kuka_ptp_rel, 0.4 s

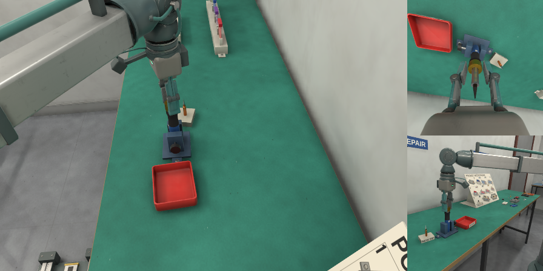R joints 37 91 220 215 0 -91 36, 767 -534 139, 0 0 -100, 95 30 0, 35. Torso joints 659. Camera 149 -584 604, 73 -2 -68, -7 -100 -5

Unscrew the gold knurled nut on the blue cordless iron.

PTP_REL {A1 -0.04, A2 0.00, A3 0.0, A4 0.1, A5 -0.19, A6 -0.02, A7 47.79}
